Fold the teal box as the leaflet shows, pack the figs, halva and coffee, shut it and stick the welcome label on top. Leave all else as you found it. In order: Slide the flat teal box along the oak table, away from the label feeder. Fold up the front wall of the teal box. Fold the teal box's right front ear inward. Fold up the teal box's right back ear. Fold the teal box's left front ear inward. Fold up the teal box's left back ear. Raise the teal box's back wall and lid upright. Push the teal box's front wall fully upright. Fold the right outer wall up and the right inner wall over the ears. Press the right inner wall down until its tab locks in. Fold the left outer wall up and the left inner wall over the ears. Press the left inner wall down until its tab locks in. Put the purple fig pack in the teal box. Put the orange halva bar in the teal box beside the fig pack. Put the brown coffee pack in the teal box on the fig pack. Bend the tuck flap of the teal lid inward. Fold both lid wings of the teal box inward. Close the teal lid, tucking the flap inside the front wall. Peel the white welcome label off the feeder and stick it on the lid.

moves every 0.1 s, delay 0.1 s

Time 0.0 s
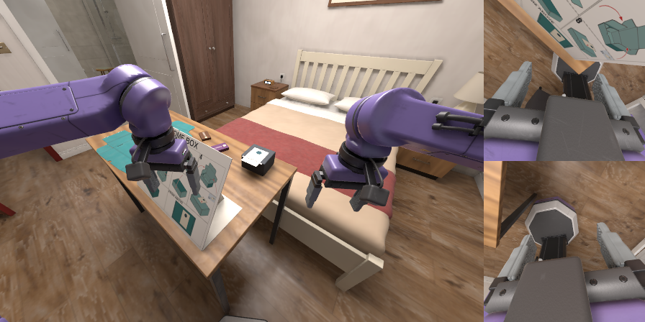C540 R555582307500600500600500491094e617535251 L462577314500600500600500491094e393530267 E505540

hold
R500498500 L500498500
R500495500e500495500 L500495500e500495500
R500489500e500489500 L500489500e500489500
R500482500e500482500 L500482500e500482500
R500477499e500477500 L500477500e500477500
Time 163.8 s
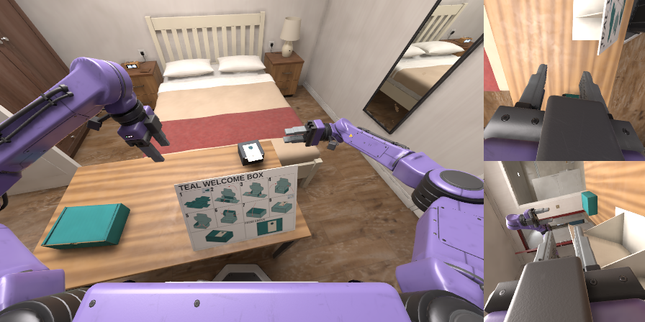C552 R542611366400508496508600500030e612581289 L442593331514599504500504400051e378566273 E500552

R479577506500518496500
R479576503500518497500
R480575502500519498500
R481570505501522501500
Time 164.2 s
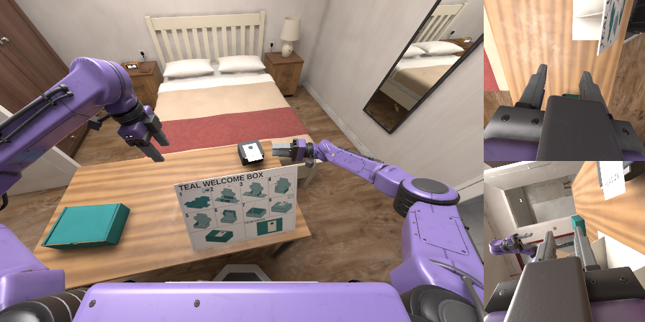C552 R534637369402512515512599498030e609591289 L442593331514599503500504400051e378566273 E500552

R483561507502524503500
R489541506501518503500
R496521503
R500506501500504500500
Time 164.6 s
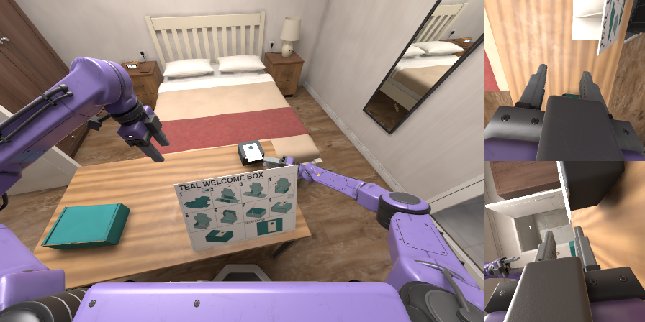C552 R528658371408509538508600497030e605604287 L442593331514599503500503400051e378566273 E500552

hold
hold
R489502507 L500500500500500500460
R477503514 L500500500500500500460
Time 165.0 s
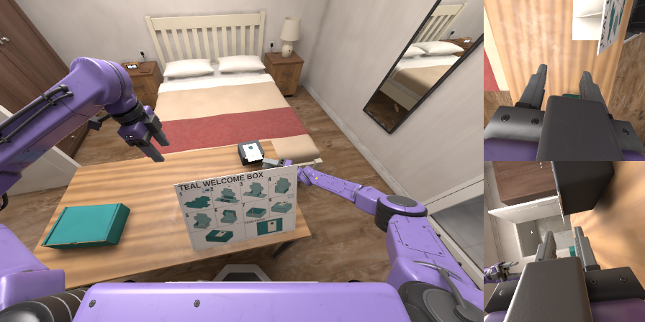C552 R528660372409509541508600496030e605606286 L442593331514599503500504400051e378566273 E500552

R471502516 L500500500500500500460
R474501513 L499500500500500500485
R484500507
hold
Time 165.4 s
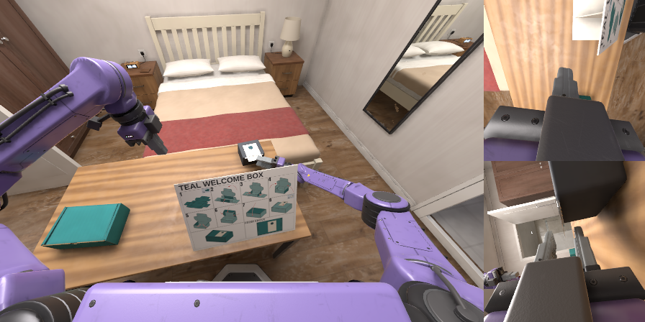C552 R520660376409509541508600496030e597607290 L442593331514599503500504400000e378566273 E500552

hold
L501500500
hold
hold
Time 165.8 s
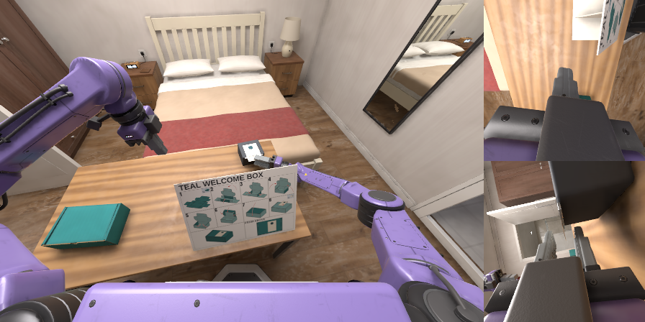C552 R518660377409509541508600496030e596608291 L442593331514599504500504400000e378566273 E500552

hold
hold
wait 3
L500499499
hold
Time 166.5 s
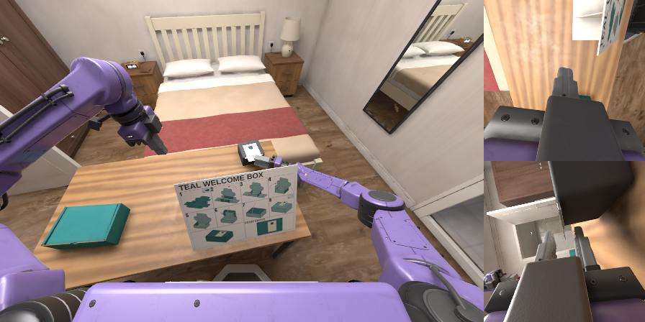C552 R518660377409509541508600496030e596608291 L442593331514599504500504400000e378566273 E500552

hold
hold
hold
R500500500500500500470
hold
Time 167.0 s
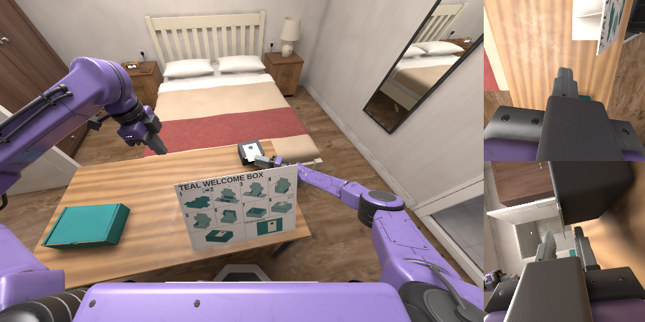C552 R518660377409509541508600496030e596608291 L442593330514599504500504400000e378566273 E500552

hold
hold
hold
hold
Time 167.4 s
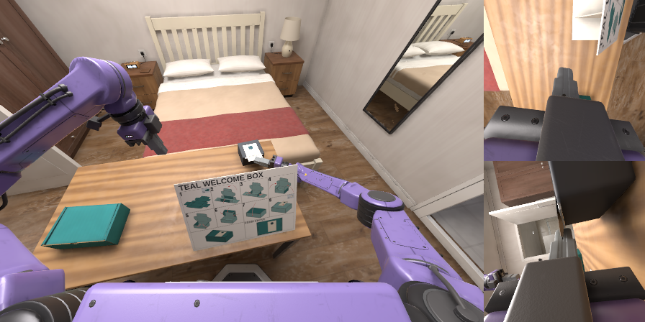C552 R518660377409507541506600496000e596608291 L442593331514599504500504400000e378566273 E500552

R502484496500499498500
R504465492500496498500
R511445491501492498500
R518436491501487499500
